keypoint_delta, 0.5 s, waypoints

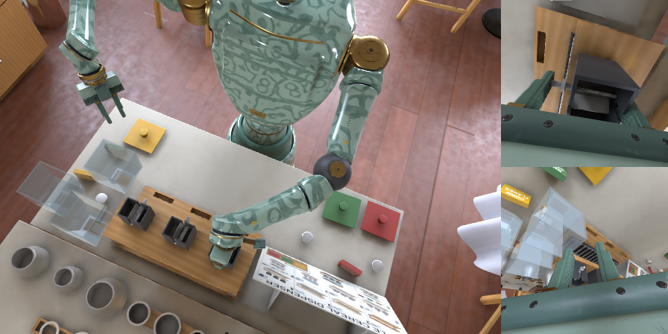R -337 890 573, 23 91 -35, 83 0 55, 32. L 2 1003 208, -1 100 -1, -37 -2 -93, 86. Base. Camera 1153, 6 90 43, 100 -7 0

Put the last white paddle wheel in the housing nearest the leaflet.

R500500499 L500502500494499484507500516 B500500500
